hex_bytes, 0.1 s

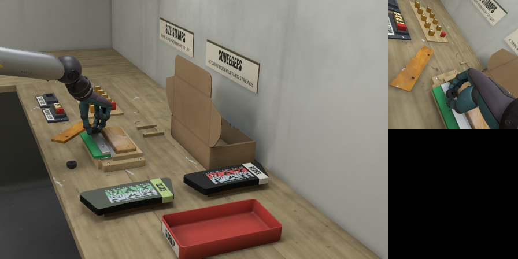R -283 568 1399, -1 100 -2, 51 2 86, 21, tips 14 28 124, 23 63 125, 6 64 125, -10 40 58, -21 40 53. Base. Camera 631, 1 37 93, 100 -4 0

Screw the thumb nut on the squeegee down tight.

80780180480F816995F13800800800800800800800800800800800800800800800800800800
